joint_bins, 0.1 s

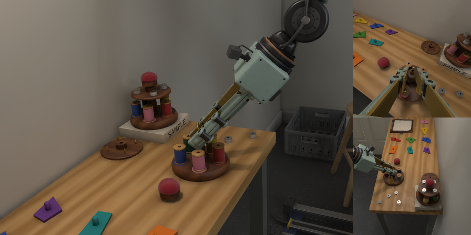R joints 29 56 108 -128 32 -18, 764 -570 82, 27 -63 -73, -92 -39 0, 25. Torso joints 160. Camera 1490 -179 487, -78 -48 -39, -49 87 -9

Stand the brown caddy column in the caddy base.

128 128 128 127 128 128 58 128
